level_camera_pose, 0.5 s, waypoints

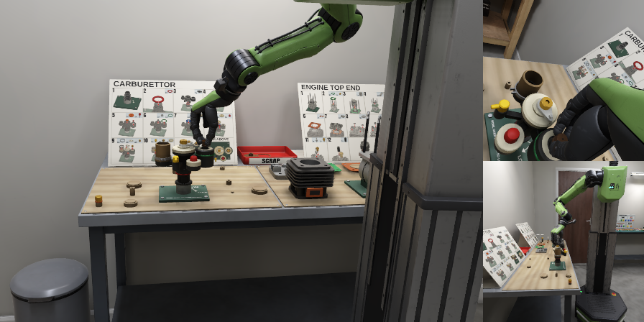R -87 263 1122, 0 100 1, -79 -1 61, 9, tips 18 34 124, 23 57 124, 6 58 124, -10 41 59. Base. Camera 414, 1 27 96, 100 -4 0
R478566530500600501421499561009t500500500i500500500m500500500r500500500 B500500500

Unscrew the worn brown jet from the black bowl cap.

R478566531500600502400500501008t500499500i500501500m500501500r500501499
